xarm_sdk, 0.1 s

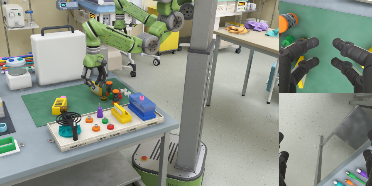R 443 -194 117, 0 0 -100, 1 100 0, 126, tips 18 -74 147, 18 74 147, -18 74 147, -18 -74 147. L 288 487 109, -1 1 -100, 54 84 0, 20, tips 18 18 146, 18 -18 147, -18 -18 147, -18 18 146. Base. Camera -283 1585 650, 28 -86 -43, -95 -32 3
right.set_servo_cartesian([443.0, -193.8, 117.5, -179.9, -0.2, 179.5])
right.set_gripper_position(850)
right.move_thumb(18.4, -73.8, 146.7)
right.move_index(18.4, 73.6, 146.7)
right.move_middle(-18.4, 73.6, 146.7)
right.move_ring(-18.4, -73.6, 146.7)
left.set_servo_cartesian([287.5, 486.8, 108.9, 179.7, -0.9, 147.5])
left.set_gripper_position(135)
left.move_thumb(18.2, 18.1, 146.3)
left.move_index(18.4, -17.9, 146.6)
left.move_middle(-18.4, -17.9, 146.5)
left.move_ring(-18.4, 17.9, 146.2)
base.move(0.0, 0.0, 0.0)

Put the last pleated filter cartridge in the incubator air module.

right.set_servo_cartesian([442.7, -194.0, 117.3, -180.0, -0.2, 179.5])
left.set_servo_cartesian([328.1, 461.5, 102.1, 180.0, -0.3, 149.5])
left.set_gripper_position(138)
left.move_thumb(18.2, 18.3, 146.3)
left.move_index(18.4, -17.8, 146.7)
left.move_middle(-18.4, -18.3, 146.6)
left.move_ring(-18.4, 17.5, 146.1)
